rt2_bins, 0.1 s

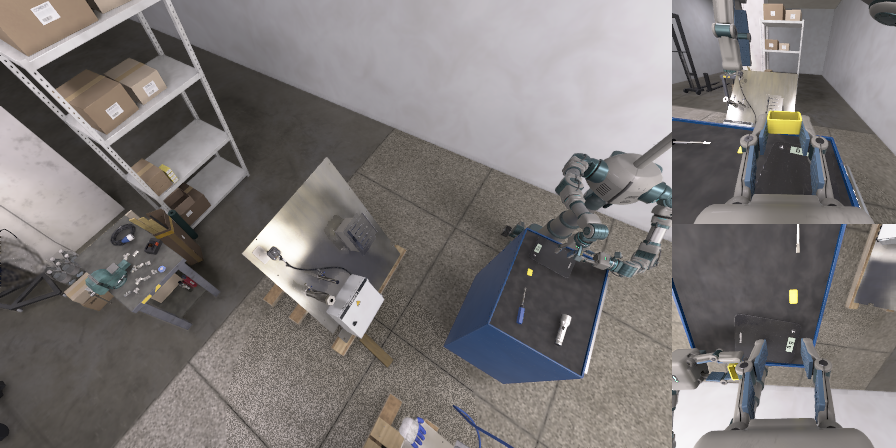R 638 -155 460, 1 0 -100, 13 -99 1, 44. L 545 -68 392, 14 -99 0, -99 -14 1, 37. Base. Camera 1740 -709 1854, -39 -30 -87, -56 83 -4

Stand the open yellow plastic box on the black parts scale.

0 115 141 130 129 128 128 138 128 128 128 128 128 128 191 128 128 128
